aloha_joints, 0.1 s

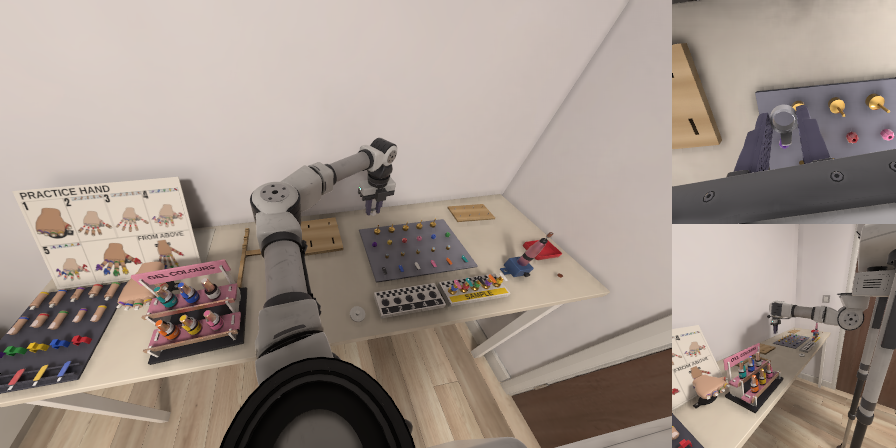R joints -12 94 94 71 86 87 114, 817 -248 101, 1 0 -100, 12 -99 0, 26. Torso joints 636. Base. Head -10 45. Camera 250 -14 630, 70 -12 -71, -17 -98 0
[-0.214, 1.635, 1.637, 1.247, 1.503, 1.523, 1.994, 0.24, 0.636, 0.000, 0.000, 0.000, -0.175, 0.784]

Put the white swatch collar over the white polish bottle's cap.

[-0.407, 1.665, 1.612, 1.475, 1.477, 1.537, 1.963, 0.19, 0.636, 0.000, 0.000, 0.000, -0.175, 0.784]
